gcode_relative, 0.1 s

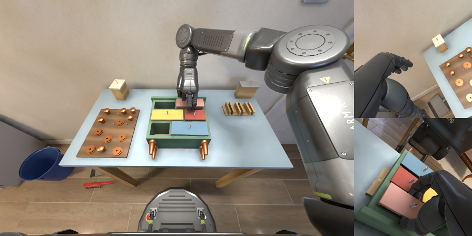R 484 -53 115, 0 -1 -100, -100 1 0, 43, tips 15 17 124, 23 74 125, 6 75 125, -10 43 56, -22 41 51. L 329 419 367, 0 0 -100, -100 0 0, 96, tips 15 12 123, 21 -106 124, 4 -106 125, -13 -107 122, -28 -104 102. Base. Head 0 46. Camera 133 3 469, 60 0 -80, 0 -100 0

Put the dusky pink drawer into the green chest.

T1 G91 G1 X0.0 Y0.0 Z0.0 A0.0 B0.0 C0.0 S45.1
T1 M100 (thumb) 0.3 -1.7 -0.1
T1 M100 (index) -0.3 1.2 -0.1
T1 M100 (middle) 0.1 2.0 0.1
